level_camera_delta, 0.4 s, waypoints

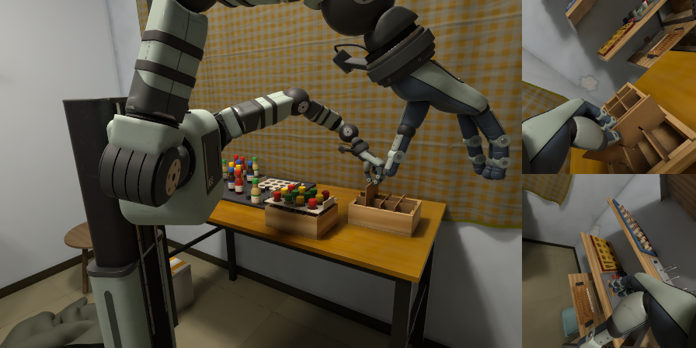R 194 93 333, 0 100 0, 100 0 -10, 81, tips 13 -10 103, 18 89 104, 3 90 105, -11 90 102. L 385 336 1038, -3 99 -11, -84 4 54, 0, tips 13 -34 104, 20 -45 106, 6 -46 105, -8 -36 47. Base. Camera 472, -1 27 96, 100 4 0

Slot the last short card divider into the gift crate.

R500500500500500500500 L499507500500500500500t500492498i499505498m499503499r500500500 B500500500
